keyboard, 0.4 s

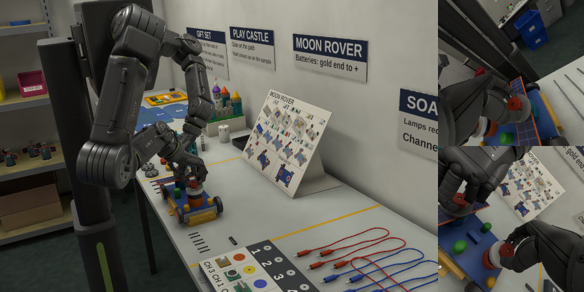R -127 531 1135, 0 100 0, 87 0 50, 24, tips 13 20 104, 20 57 106, 5 56 105, -8 35 47, -18 35 43. L -178 532 1263, 0 100 0, 81 0 59, 24, tips 13 -21 105, 20 -57 105, 6 -58 105, -8 -36 47, -18 -35 43. Base. Camera 1451, -3 35 94, 100 9 0

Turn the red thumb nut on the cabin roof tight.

R> a1 w1 q1 x15 thumb 0 -2 1 index 0 2 1 middle -1 1 1 L> q1 x15 middle 0 -1 1
